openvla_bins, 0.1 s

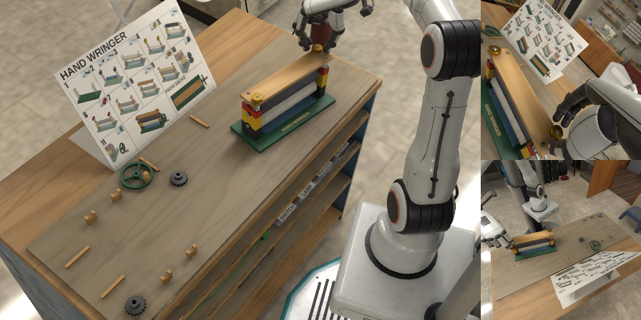R 210 -317 1508, 0 62 78, -94 -27 21, 32, tips 22 40 177, 34 93 178, 9 93 178, -14 57 94, -31 56 84. Camera 1172, 1 -63 -78

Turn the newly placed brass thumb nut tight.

128 129 129 128 108 104 57 128 130 128 128 126 128 128 127 128 128 128 128 128 128 128
